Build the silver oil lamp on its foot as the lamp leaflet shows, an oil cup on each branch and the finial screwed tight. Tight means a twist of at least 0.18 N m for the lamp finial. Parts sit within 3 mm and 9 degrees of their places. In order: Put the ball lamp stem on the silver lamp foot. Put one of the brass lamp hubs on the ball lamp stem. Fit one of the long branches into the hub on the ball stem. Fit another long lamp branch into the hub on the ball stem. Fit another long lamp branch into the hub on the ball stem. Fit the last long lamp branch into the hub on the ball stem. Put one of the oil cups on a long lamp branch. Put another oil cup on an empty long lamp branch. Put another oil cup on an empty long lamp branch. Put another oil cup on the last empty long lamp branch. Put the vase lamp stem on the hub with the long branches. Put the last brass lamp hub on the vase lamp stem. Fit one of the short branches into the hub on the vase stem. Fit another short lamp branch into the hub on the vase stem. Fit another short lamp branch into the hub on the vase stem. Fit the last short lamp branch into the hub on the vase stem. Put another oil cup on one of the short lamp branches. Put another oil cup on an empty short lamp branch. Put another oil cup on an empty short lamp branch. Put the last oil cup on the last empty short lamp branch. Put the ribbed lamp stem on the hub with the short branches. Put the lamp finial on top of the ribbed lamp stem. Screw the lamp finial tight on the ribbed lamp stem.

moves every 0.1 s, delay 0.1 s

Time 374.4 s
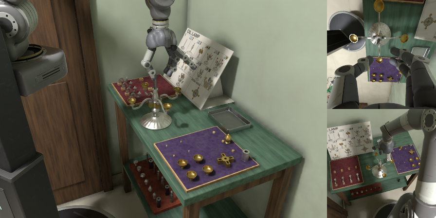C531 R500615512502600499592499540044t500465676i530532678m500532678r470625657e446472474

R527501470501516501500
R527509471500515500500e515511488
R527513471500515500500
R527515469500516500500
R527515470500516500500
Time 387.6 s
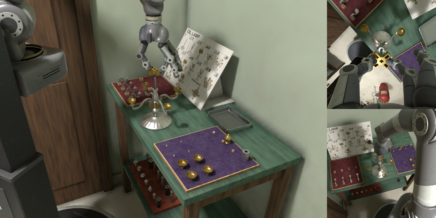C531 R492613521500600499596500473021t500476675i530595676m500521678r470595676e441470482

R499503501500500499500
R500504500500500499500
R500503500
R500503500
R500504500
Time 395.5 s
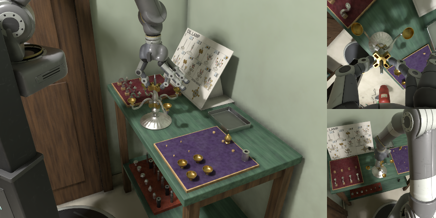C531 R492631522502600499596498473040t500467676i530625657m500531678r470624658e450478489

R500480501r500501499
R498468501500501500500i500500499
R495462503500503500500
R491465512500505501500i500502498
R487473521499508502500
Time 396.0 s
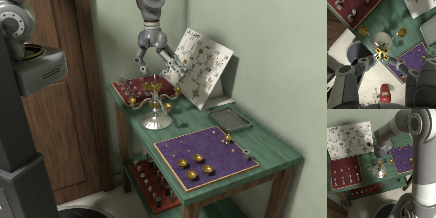C531 R490616523503600500595497469040t500467676i530621661m500531678r470625657e442471485

R483488529499510502500
R480500533500511501500
R478504535500511500500
R477503536500511500500
R476504536500511500500
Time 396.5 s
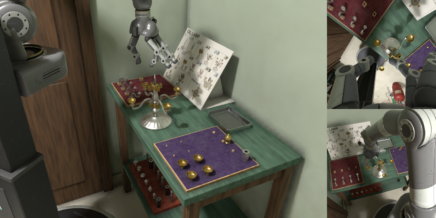C531 R480612540501600499587499451040t500467676i530623659m500531678r470625657e435469492

R477505536500511500500e496506519
R480510536500512501500
R481515535500512501500
R481519535499512501500
R481519535499512501500
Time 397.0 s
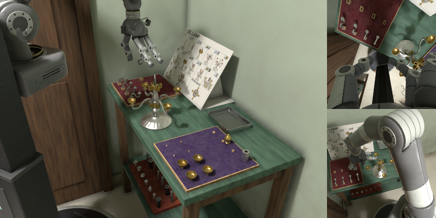C531 R468618560499600497574499432040t500467676i530623659m500531678r470625657e433474505

R481518534499512502500
R482517533499513502500
R484518533499512501500
R484519532499512501500
R489526522499510501500
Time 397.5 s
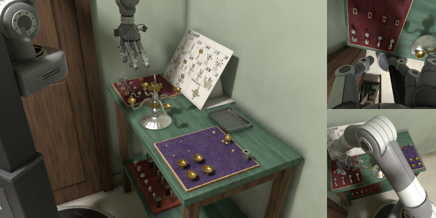C531 R459628579495600495555498417040t500467676i530623659m500531678r470625657e432484521

R494534510498507500500e505525522
R498539502497506500500e508528521
R501540499497506500500
R502535495498504500500
R503529492499502500500
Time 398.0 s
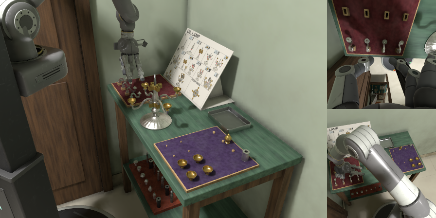C531 R457648582493599490543494410040t500467676i530623659m500531678r470625657e434499534

R504520492
R503513493
R502507496
hold
hold
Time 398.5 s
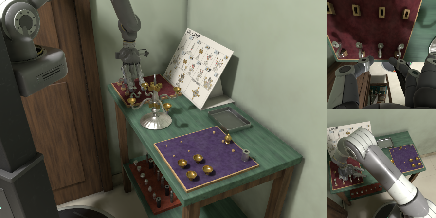C531 R458657579493599489542493410040t500467676i530623659m500531678r470625657e437506537

hold
R499501501t500504500i500502498m500496500
R499503501
R498505501t500504500m500496500
R498506501t500504500m500496500
R499507501t500504500m500496500
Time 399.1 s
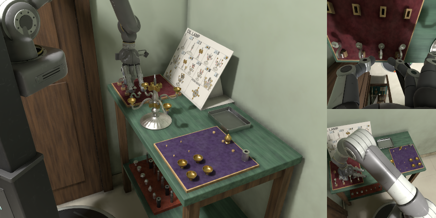C531 R457658580493599489542493410032t500471675i530622660m500527678r470625657e437507538

R500508501t500504500m500496500
R500507500t500501500m500498500
R500506499t500506498i500501499m500491497r500496503
R500504500t500501500i500503497m500497499r500500501
R500502500t500506498i500500499m500490497r500496503
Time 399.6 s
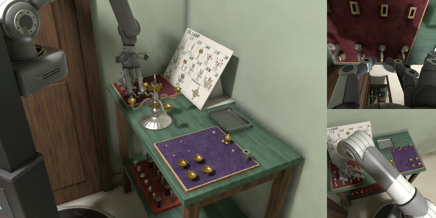C531 R457662580493599489542493410019t500476675i530621660m500519676r470622659e437510539

R500501500t500499501i500503497m500501501r500502498
Rt500505499i500502499m500493498r500497502
Rt500498501i500508493m500506502r500503498
Rt500498501i500505496m500506502
Rt500501501m500501502
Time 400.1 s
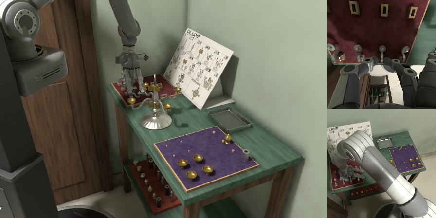C531 R457662580493599489542493410018t500478675i530624657m500519677r470624657e437510540

Rt500503501
hold
Rt500504500m500496500
Rt500505500m500496500
Rt500505500m500496500
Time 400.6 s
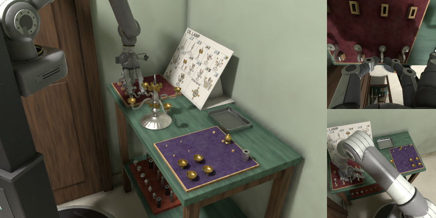C531 R457662580493599489542493410010t500481676i530624657m500515678r470625657e437510540

Rt500505500m500496500
Rt500505500m500496500
Rt500505500m500501500
Rt500504498i500498501m500492497r500499501
Rt500509495i500494505m500483492r500495504
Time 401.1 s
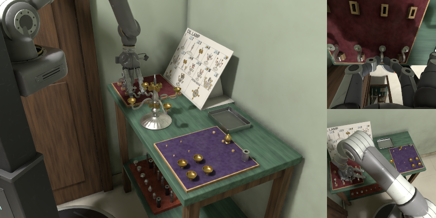C531 R457662580493599489542493410003t500487676i530624657m500514678r470625657e437510539

Rt500513493i500493506m500475488r500492507
Ri500492506m500477489r500493506
Rt500513494i500492506r500492506
Ri500492506r500491506
Ri500492505r500493505
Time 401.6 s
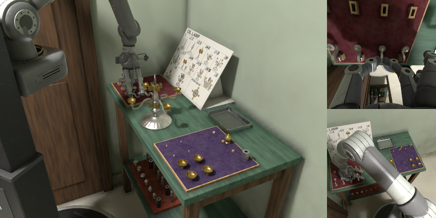C531 R457662580493599489542493410000t500488675i530613666m500511677r470614666e437510540

Ri500492505r500492505
Ri500492505r500492505
R499498500t500512494i500492505m500479490r500494503
R499496500t500512495i500493504m500480491r500495502
R500494500t500511495i500496502r500496502
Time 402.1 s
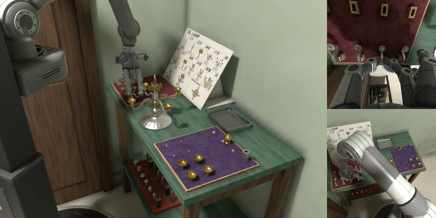C531 R457662580493599489542493410000t500488675i530600674m500511678r470602673e437510539

R500494500m500481491r500495503
R500494500i500499500r500495502
R500493500
R501492500i500498501
R501492500i500497501r500499500
